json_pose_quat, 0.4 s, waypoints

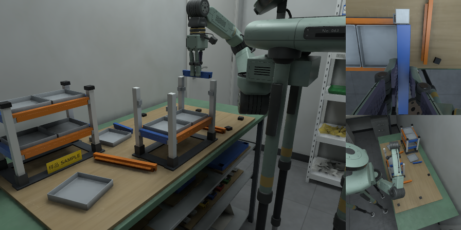R 453 56 307, -1 0 -100, 0 -100 0, 15. Base. Camera -94 958 461, 57 -76 -31, -80 -60 -1
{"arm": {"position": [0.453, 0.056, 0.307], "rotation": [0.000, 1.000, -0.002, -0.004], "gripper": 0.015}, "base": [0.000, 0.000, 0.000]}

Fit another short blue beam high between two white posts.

{"arm": {"position": [0.453, 0.056, 0.293], "gripper": 0.008}}
